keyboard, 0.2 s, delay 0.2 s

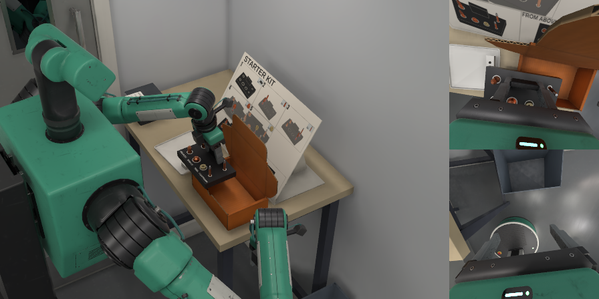R 110 1432 1152, 0 100 0, 56 0 -83, 110. L -35 1315 1520, 17 98 12, 52 1 -85, 55. Base. Camera 1436, 0 65 76, 100 0 0

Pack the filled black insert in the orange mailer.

L> d25 f2 s22 x16
